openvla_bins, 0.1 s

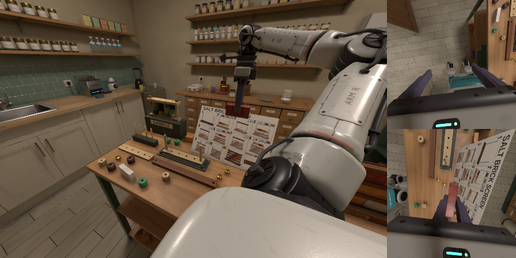R 193 -88 560, 1 88 48, 45 -43 78, 25. L -299 45 -13, 0 88 48, 45 -43 78, 128. Base. Head -63 29. Camera 525, 0 -88 -48

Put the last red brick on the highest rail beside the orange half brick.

128 128 128 128 128 128 1 128 128 128 128 128 128 255 120 128 128 128 128
